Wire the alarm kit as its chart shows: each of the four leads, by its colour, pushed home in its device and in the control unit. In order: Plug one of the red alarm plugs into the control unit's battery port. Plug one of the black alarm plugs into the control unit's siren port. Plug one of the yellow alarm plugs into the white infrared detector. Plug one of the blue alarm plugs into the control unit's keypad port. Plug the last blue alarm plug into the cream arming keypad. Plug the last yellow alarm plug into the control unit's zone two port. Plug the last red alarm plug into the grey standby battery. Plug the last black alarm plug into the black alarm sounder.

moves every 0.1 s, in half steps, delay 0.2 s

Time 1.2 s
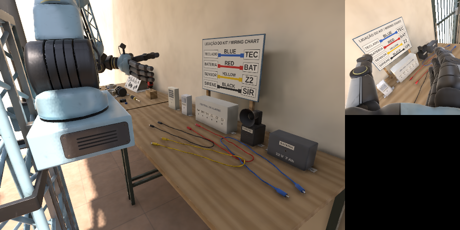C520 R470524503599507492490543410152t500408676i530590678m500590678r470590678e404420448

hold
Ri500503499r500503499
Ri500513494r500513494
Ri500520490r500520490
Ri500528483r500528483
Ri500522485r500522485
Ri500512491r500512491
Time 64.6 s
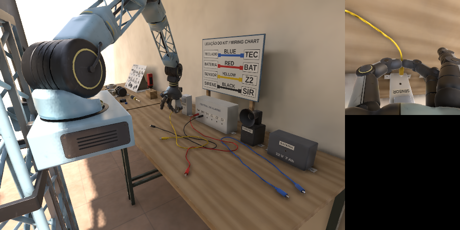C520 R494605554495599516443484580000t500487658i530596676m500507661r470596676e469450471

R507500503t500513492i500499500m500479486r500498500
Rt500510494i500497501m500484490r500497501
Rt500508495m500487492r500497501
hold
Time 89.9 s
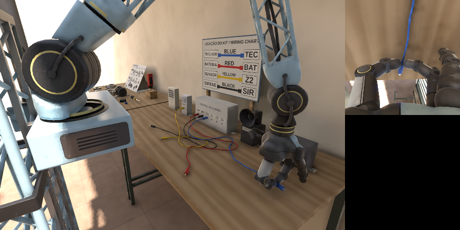C520 R572608375503600502588497547002t500485657i530597675m500511660r470595676e526432380

R500502500
R500510500
R500520500501500498500
R500526500
R500526500
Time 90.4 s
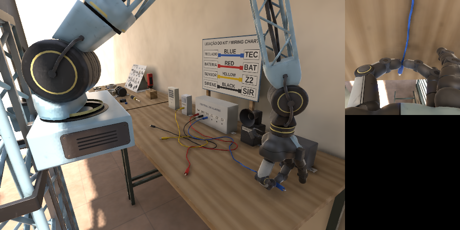C520 R572609375503600501588497547002t500485657i530594676m500511660r470594677e527432380

R500520500
R498516499i500501500m500488493r500501500
Rt500504498i500506497m500493495r500506497
Rt500497499i500518490m500502498r500517490
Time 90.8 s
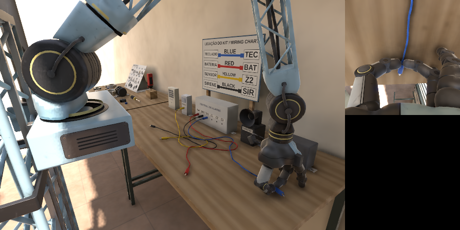C520 R572613375505600502588495547002t500485657i530594676m500511660r470594676e530435378

Rt500493501i500521488m500509500r500521488
Rt500492501i500522485m500509500r500523485
Rt500494501i500515488m500508501r500516488
Rt500497500i500507494m500503500r500507493
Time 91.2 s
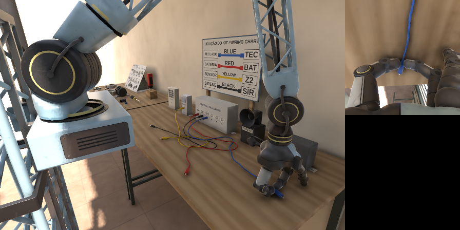C520 R572615375505600503588494547007t500483657i530610668m500513659r470610668e530436377

Rt500499500r500503497
R500500500500502500500i500505496
R499502502500514500500i500502498
R498504504500524500500t500503500m500498500
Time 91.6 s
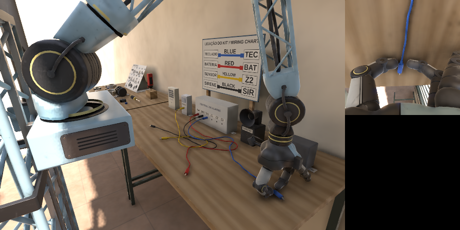C520 R572615375504600502588496547019t500478658i530623659m500520660r470624658e531436378

R500506504500520500500t500505500m500495500
R500506500t500505500
Rt500504500m500495500
R500506500m500495500
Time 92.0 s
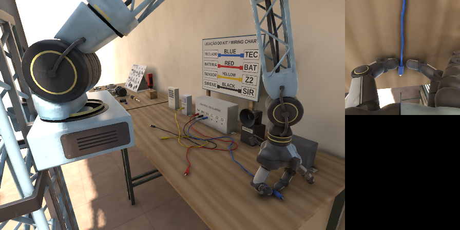C520 R571616375504600501593496536016t500479658i530622659m500518660r470625657e531437380

Rt500502501m500495500
R502506501t500502501m500495500
Rt500503501m500495500
Rt500503501m500495500
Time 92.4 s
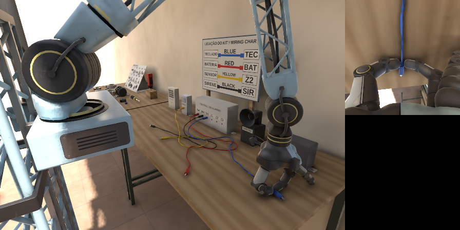C520 R571616375504600501593496535006t500483657i530622659m500512660r470625657e531437380

R500508500t500503498i500501499m500492495r500497503
R500508500t500508495i500497502m500484489r500493506
R500504500t500515491i500494505m500476483r500493506
R500486500t500513493i500492506m500479486r500492506
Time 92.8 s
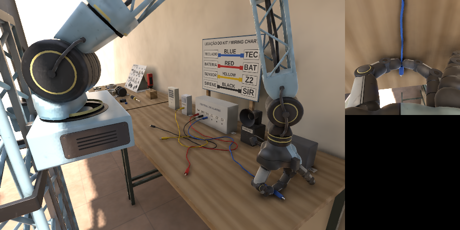C520 R571616375504600501593496535001t500485657i530622659m500509660r470624657e531437380

R499466502t500510495i500495504m500483490r500492506
R497446507500496500500t500509496m500485492r500492506
R491436518499492497500t500507497i500499500m500489494r500492505
R483436532501486494500t500505498m500492496r500492505
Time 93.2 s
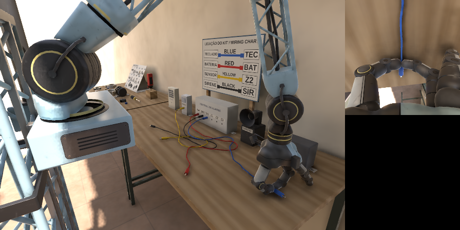C520 R571613375504600502593496535000t500486656i530611668m500507658r470615665e529435380

R473440547502478492500t500503499i500501499m500496498
R465440563503470490500i500499500r500499501
R461438577502466487500i500499500r500503498
R457438584501462485500t500503499i500500499m500495497r500505497
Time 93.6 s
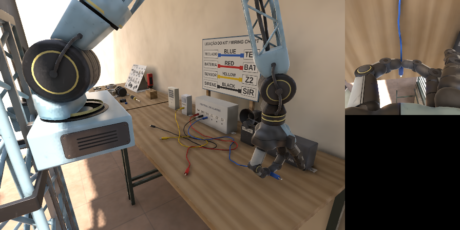C520 R568600381508600503589492544000t500486657i530610669m500507659r470606671e519424382

R455440585501462485500t500504499i500502498m500494497
R451448588500462487500t500504498i500503498m500493496r500503498
R450454591499464488500t500505498m500492496
R447462592500466491500m500491495
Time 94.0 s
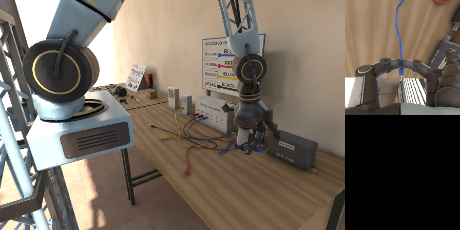C520 R560588398517598506574483565000t500486657i530609668m500507660r470610669e504412385

R446468594500468491500t500506497m500490494
R444476593499468493500i500499501m500489494
R441482596500468496500t500507496i500498502m500489493r500499501
R441488596500470496500i500496503m500488493r500497502
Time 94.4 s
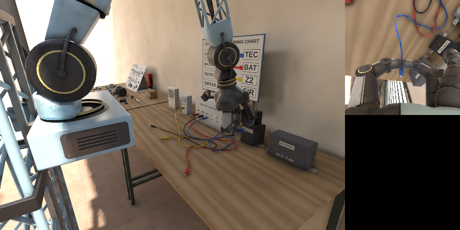C520 R549579417523597511554479582000t500486658i530612667m500507660r470611668e491406393

R442490594502472496500t500508496i500496503m500487492r500496502
R439494595501474498500i500496502
R439498595500474500500i500495503m500488493r500495503
R439502595500474500500i500494503r500492505
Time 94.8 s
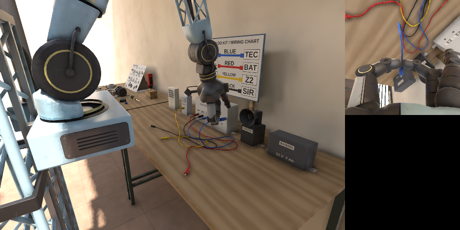C520 R537576437524596515534477591000t500486658i530609669m500507660r470608669e482403402

R439502595503476499500i500492504r500492505
R437504594503478499500r500493503
R437506594502478501500t500508495i500494503m500486491
R439508595502476501500t500507496i500496502m500487492r500497501
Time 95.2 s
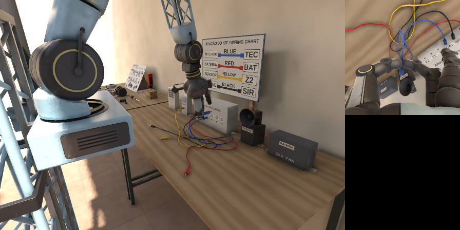C520 R524576457521596519517477596000t500487658i530602673m500507661r470601674e475404412

R440510593502476501500t500508495m500486491r500498501
R440510593502478501500t500507496i500498501m500487492r500498501
R439512595502480501500
R441514596502480501500
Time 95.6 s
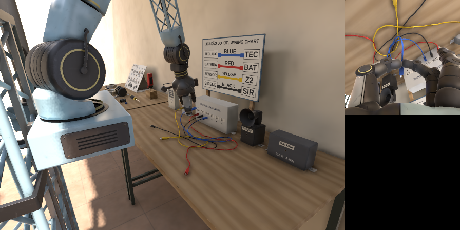C520 R512578476518596523501477597000t500487658i530596676m500507661r470596675e469406422

R441514596502480501500t500508495m500486491
R442514594502482501500t500507496m500487492e466524557
R441516596502482501500i500499500e463528558
R441518596500482500500e469530556
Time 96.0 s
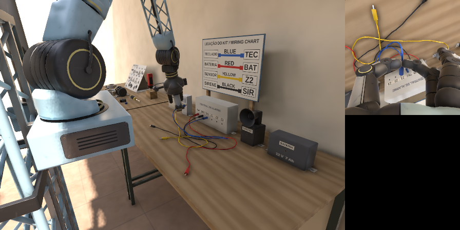C520 R499581496514596525487476596000t500487658i530595676m500507661r470595676e464411433

R443520595500484500500e475532552
R444520593502484501500e477534553
R442522594502484501500e477538553
R443524595501484503500t500509495m500485491e477542553
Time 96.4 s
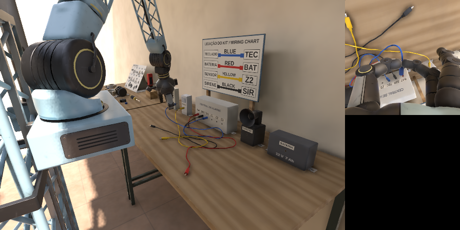C520 R487584516510596526476477594000t500487658i530594676m500507661r470595676e457417445

R447524597501486503500m500486491r500498501e479546552
R451524598499486502500t500508495r500499501e482548551
R452524599499486502500t500508496m500487492e484550552
R457526599499484502500t500508495m500486491
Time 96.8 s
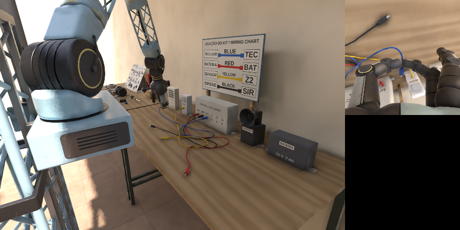C520 R475590535506596527466477591000t500487658i530594676m500507661r470595676e451425457

R460526601499484502500t500510494m500484489
R468528604496486503500t500511493m500481487
R478528607494486504500t500508495i500499501m500486491r500498500
R494530606491488505500t500508496m500487492r500499500
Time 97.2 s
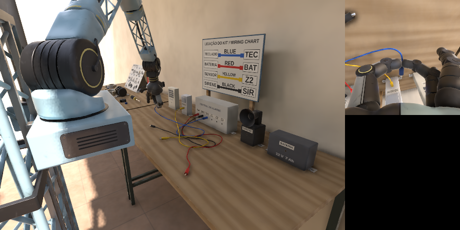C520 R466595556502597525457478587000t500487658i530594676m500507661r470594677e447437468

R510530600491490505500
R520526587492490503500t500509495i500501500m500485491r500502499
R524522574494492504500t500508496i500501500m500487492r500501500
R531518559496496503500t500509494m500485490
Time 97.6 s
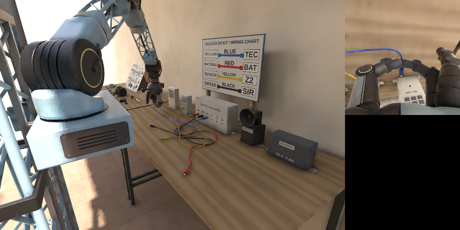C520 R464601577498598518450483585000t500487658i530594677m500507661r470593677e449455479

R537516547497498501500t500511493m500482488e518566522
R536512535t500512492m500480486e515550514
R533508525t500512493e515536510
R523502513t500509495i500499500m500485491r500498500e513516502
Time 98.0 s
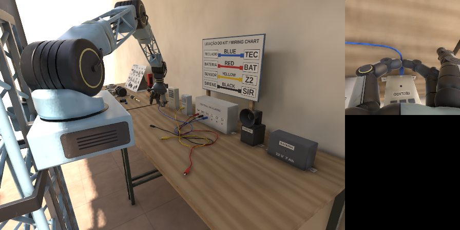C520 R470605590496599513446487583000t500487658i530595677m500507661r470594677e453472486

R510500503t500508496m500487492r500499500e504504500
Re500498500
Rr500501499
hold
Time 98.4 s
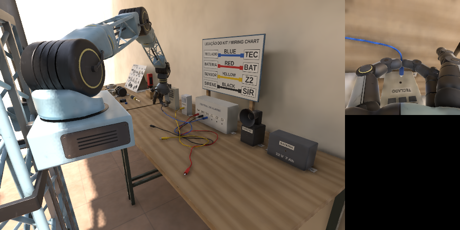C520 R474607593496599513446487583000t500487658i530594677m500507661r470592677e455477487

R503500499
R511494505
R523490511
R525492512
